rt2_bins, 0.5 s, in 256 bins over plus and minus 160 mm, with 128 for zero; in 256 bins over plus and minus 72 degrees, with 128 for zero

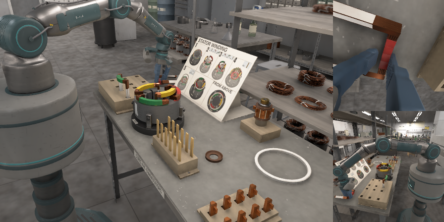R 727 67 15, -15 9 -98, -91 38 18, 24. Base. Camera -292 -941 567, 65 60 -46, 68 -74 0

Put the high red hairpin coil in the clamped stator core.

0 128 129 127 128 128 128 255 128 128 128
